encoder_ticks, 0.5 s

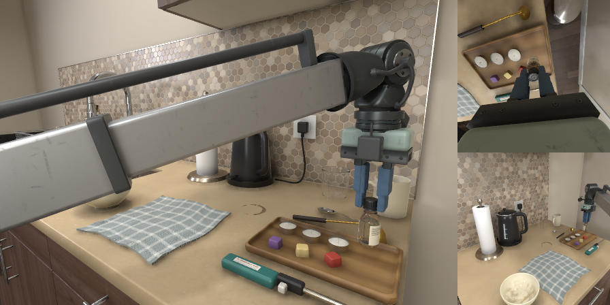R joints -12 104 246 275 0 -104 151, 1022 200 125, 1 0 -100, 64 -76 1, 23. Camera 724 -178 291, 14 97 -19, 99 -14 -2
1916,3235,246,275,2049,869,3772,23

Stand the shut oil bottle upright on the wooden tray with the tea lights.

1917,3226,246,274,2049,870,3771,0
